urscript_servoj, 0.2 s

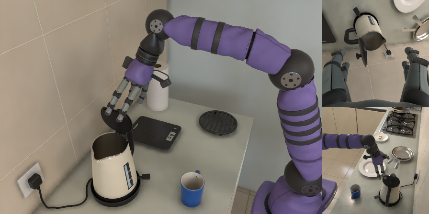R joints -17 15 -13 69 17 76 -88, 591 130 364, 33 26 -91, -9 97 24, 126, tips 18 -74 147, 18 74 147, -18 74 147, -18 -74 147. Torso joints 518. Camera 228 679 818, 34 -74 -58, -91 -41 -1
servoj([-0.3035, 0.2583, -0.2190, 1.1990, 0.2894, 1.3248, -1.5410])
rq_move(0)
set_thumb([0.018, -0.074, 0.147])
set_index([0.018, 0.074, 0.147])
set_middle([-0.018, 0.074, 0.147])
set_ring([-0.018, -0.074, 0.147])
set_torso([0.518])

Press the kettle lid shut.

servoj([-0.2905, 0.3614, -0.2102, 1.1059, 0.3076, 1.3127, -1.5403])
